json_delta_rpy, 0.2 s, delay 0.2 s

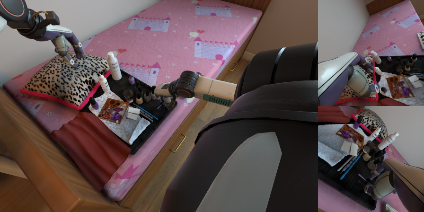R 365 -414 50, 0 -10 -100, 100 -4 0, 0, tips 17 33 122, 18 62 122, 7 32 70, -8 28 65, -17 31 57. L 596 -230 297, -18 -2 -98, -60 79 10, 40, tips 15 -20 122, 24 -75 123, 7 -75 123, -9 -32 79, -18 -32 70. Camera 116 -58 615, 36 -47 -81, -79 -61 0

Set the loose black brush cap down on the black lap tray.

{"right": {"position": {"x": -0.3, "y": -0.1, "z": -8.8}}}
